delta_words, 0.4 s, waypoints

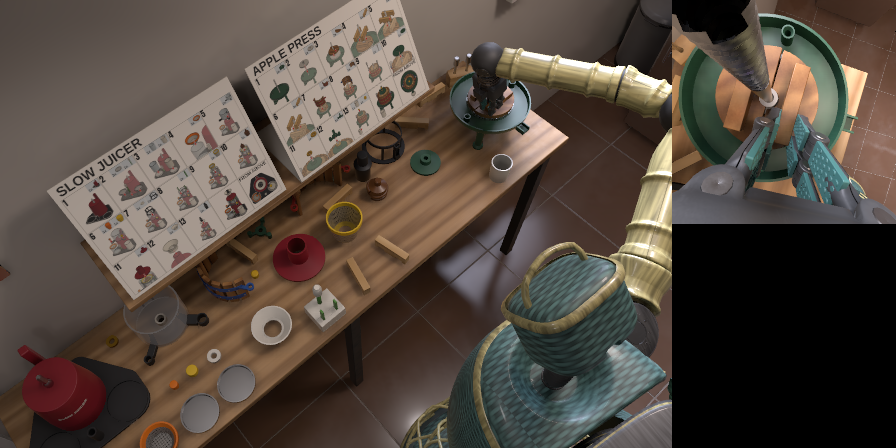R 375 1418 1202, 21 96 18, 65 0 -76, 19. Base. Camera 2323, -5 87 50, 100 5 0

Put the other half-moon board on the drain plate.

R down 1 tipaway 0 open 10 B499500500
